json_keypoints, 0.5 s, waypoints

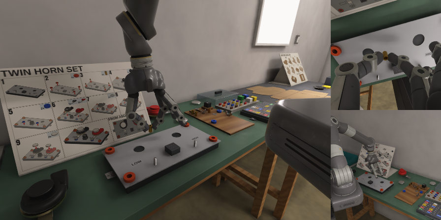R 375 376 97, 2 -10 -100, 22 -97 10, 7, tips 0 -17 175, 30 95 176, 0 13 178, -30 98 175. Camera -110 383 327, 93 -10 -36, -11 -99 0
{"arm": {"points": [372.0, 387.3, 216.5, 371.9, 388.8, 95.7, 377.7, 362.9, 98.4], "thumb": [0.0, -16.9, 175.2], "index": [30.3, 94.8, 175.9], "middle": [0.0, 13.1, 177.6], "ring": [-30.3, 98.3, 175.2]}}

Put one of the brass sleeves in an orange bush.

{"arm": {"points": [336.0, 501.2, 205.0, 336.8, 500.7, 84.6, 340.8, 481.2, 86.4], "thumb": [0.0, -11.2, 173.1], "index": [30.3, 94.4, 176.0], "middle": [0.0, 2.9, 173.2], "ring": [-30.3, 98.4, 175.2]}}
